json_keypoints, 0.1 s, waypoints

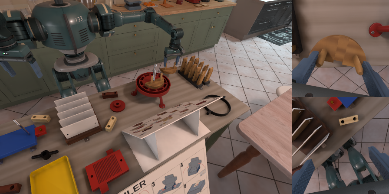R 326 -226 288, -1 1 -100, -51 -86 0, 98. L 333 557 124, 0 -1 -100, -25 -97 1, 77. Base. Camera 987 -61 677, -58 39 -71, 50 86 6
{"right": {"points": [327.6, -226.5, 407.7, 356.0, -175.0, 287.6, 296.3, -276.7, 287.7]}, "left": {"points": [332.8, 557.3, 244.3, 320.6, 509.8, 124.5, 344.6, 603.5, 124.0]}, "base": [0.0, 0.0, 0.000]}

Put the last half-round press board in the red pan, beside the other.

{"right": {"points": [328.1, -226.2, 406.8, 356.5, -174.6, 286.8, 296.8, -276.4, 286.9]}, "left": {"points": [332.5, 516.6, 274.6, 300.6, 484.6, 155.2, 362.9, 545.1, 154.0]}, "base": [-0.6, -0.1, 0.000]}
